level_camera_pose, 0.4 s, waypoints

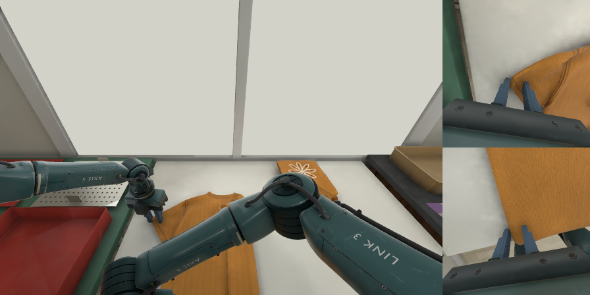R -142 564 129, 7 100 0, 100 -7 0, 25. L -220 564 393, 8 100 -1, 98 -8 -16, 26. Base. Head 0 35. Camera 1358, 0 57 82, 100 0 0
R465641282507600500600493500025 L445641348508600499598492484026 B500500500 E500500

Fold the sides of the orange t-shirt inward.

R466642282509600500600491499011 L447641348510599498598490484012
